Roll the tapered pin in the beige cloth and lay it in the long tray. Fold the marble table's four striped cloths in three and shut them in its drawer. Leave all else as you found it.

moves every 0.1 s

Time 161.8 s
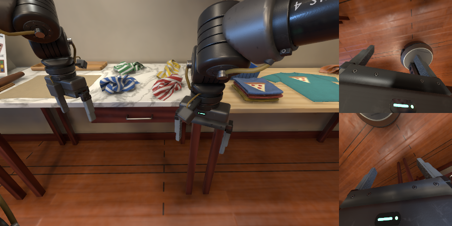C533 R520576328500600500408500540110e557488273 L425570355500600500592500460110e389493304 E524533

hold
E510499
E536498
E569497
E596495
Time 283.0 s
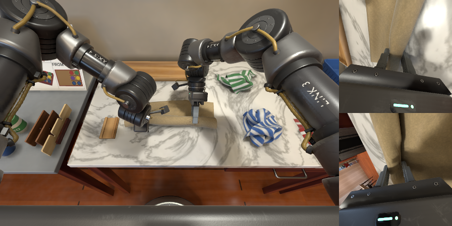C554 R526637339499579439501561579034e552546332 L475637341500589545499545411035e433537332 E500554

R500497498500499500521
R500495500502500500500
R500493503505500500513
R500489507509500500500
R500487509514500500500
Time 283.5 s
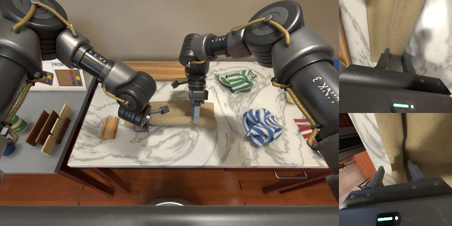C554 R526634340500583444500556583064e557541332 L475637341500589545499545411035e433537332 E500554

R500491505517500500500
R500496500517500500500
R501500498517500500500
R500500498518500500500
R500501498518500500500
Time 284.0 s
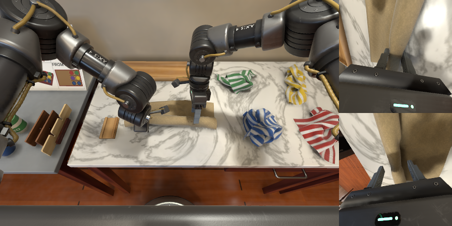C554 R526632341500595470500530595064e573534331 L475637341500589545498545411035e432537332 E500554

R499500497518500500500
R500500497518500500500
R500500498518500500500
R500500498518500500500
R500499497517500500500
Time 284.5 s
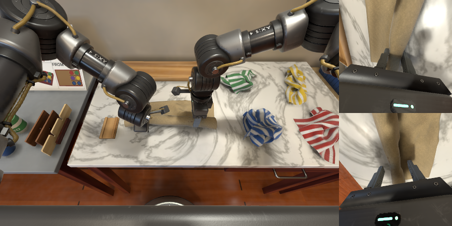C554 R526632340500600502500498600064e577531330 L475637341500589545498545411035e432537332 E500554

R500499497517500500500e491493499
R500500498518500500500
R500505500518500500500
R500510503516500500497
R500514505513500499497
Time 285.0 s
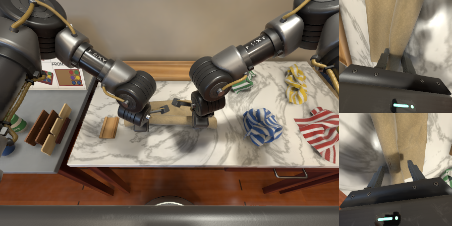C554 R526633339500593536501464593061e571531331 L475637341500589545499545411035e433537332 E500554

R500513505511500500500
R500508502506499500500
hold
R500500500
hold
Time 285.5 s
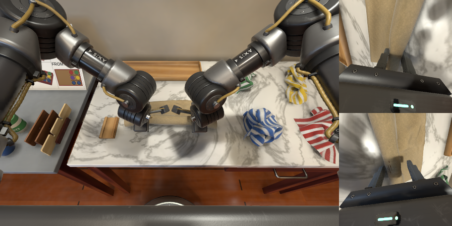C554 R525636341500589545500455589061e566535332 L475637341500589545498545411035e432537332 E500554

hold
hold
R500500500500500500497
hold
hold
R500500500500500500497
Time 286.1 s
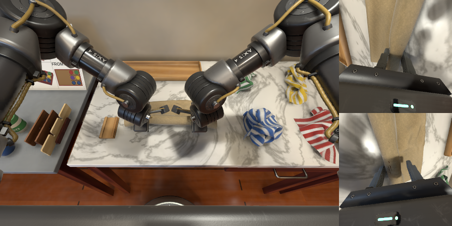C554 R525636341500589545500455589055e566535332 L475637341500589545498545411035e433537332 E500554

hold
R500500500500500500497
hold
R500500499500500500497
hold
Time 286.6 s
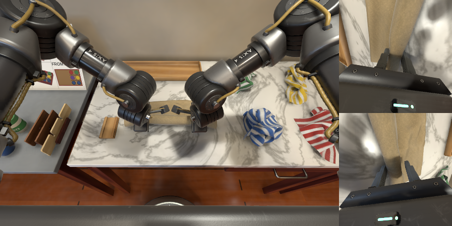C554 R525637340500589545500455589049e566535332 L475637341500589545499545411035e433537332 E500554

R500500500500500500497
hold
R500500500500500500497
hold
R500499500501500500497
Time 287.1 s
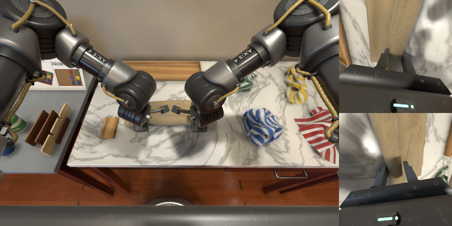C554 R525637341500589545500455589040e566535332 L475637341500589545499545411035e433537332 E500554

hold
R500500500500500500497
hold
R500500500500500500497
hold
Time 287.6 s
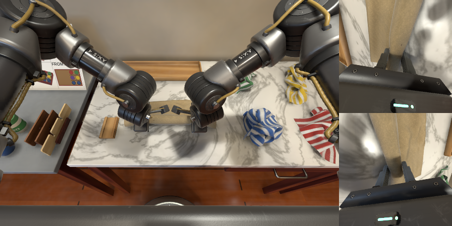C554 R525637341500589545500455589035e566535332 L475637341500589545499545411035e433537332 E500554

R500499500500500500497
hold
R500500500500501500497
hold
hold
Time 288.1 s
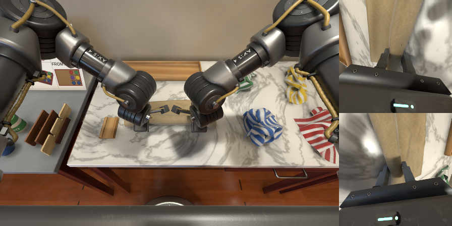C554 R525637341500589545500455589035e566535332 L475637341500589545499545411035e433537332 E500554

R501500500497500500500 L500500499496500500500
R501499500492500500500 L500500499492499500500
R501499500488500500500 L500499500488500500500
R500499500485500500500 L500498500485500500500
R500499499483500500500 L499498499484500500500
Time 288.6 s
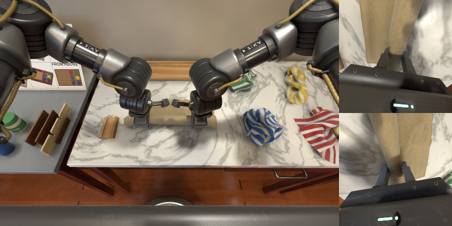C554 R526637340500595531500469595035e573534331 L475637341500595530499530405035e426536331 E500554

R500498499483500500500 L499498499483500500500
R501499499483500500500 L500499499483500500500e493498499
R501499499483500500500 L500499499483500500500
R500500499483500500500 L499500499484500500500
R500500499483500500500 L499500499483500500500
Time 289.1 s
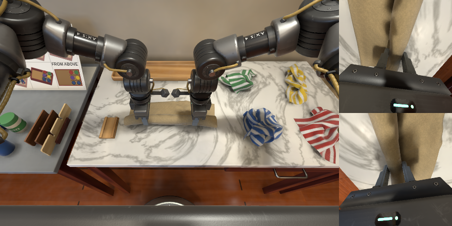C554 R525636340500600496500504600035e577534331 L475636340500600496499496400035e423536331 E500554

R500500498483500500500 L499500499483500500500
R501499498483500500500 L500500499483500501500
R501500499483500500500 L500500498483500501500
R501500499483500500500 L500500499483500500500
R500500499483500500500 L499500499483500500497
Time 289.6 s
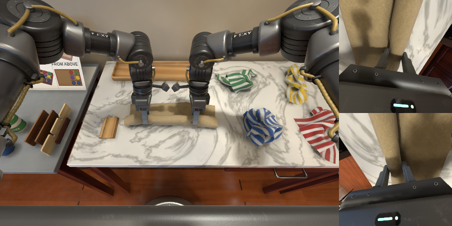C554 R526636339499594466500534594035e572538332 L475636340500594465499465406035e429540332 E500554

R500500499483500500500 L498501499483500501500
R501501499483499499500 L499501499483500501497
R501501498484499499500 L499501499484500501500
R501500499487500500500 L499501499487500501497
R501500499490500500500 L500500499491500500500
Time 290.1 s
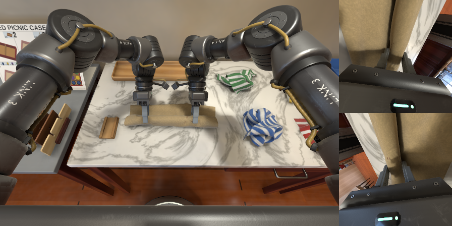C554 R526636339499582443500557582035e556544332 L475636339500581442500442419034e446546331 E500554

R500500499 L500500499495500500500
hold
R500499500
L500500500
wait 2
L500499499
